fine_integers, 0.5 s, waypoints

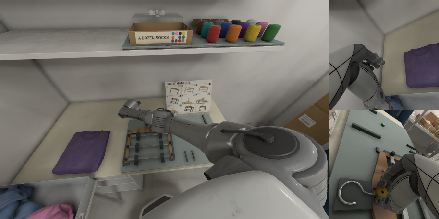R 647 -177 805, -1 0 -100, -77 -64 1, 18, tips 16 33 134, 26 67 136, 7 67 136, -11 46 60. L 496 451 1171, 0 0 -100, -100 0 0, 104, tips 9 10 133, 25 -112 135, 6 -113 135, -11 -113 131. Base. Head -29 46. Camera 126 -35 1536, 61 -34 -72, -48 -88 0
64656,-17706,80454,28385,-13359,-116,1792,1565,3279,13393,2619,6696,13571,691,6686,13561,-1096,4628,6014,49596,45075,117083,22199,-22197,-12,10370,877,990,13309,2491,-11246,13485,647,-11257,13531,-1139,-11329,13127,0,0,0,-4993,7980

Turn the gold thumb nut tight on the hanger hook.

64682,-17755,80488,28400,-13370,-13,333,1658,4942,12906,2382,5453,13177,591,5586,13161,-1094,4632,6007,49566,45013,117114,22196,-22197,-14,10370,877,990,13309,2492,-11246,13485,647,-11256,13531,-1140,-11329,13127,-10,1,2,-4989,7979
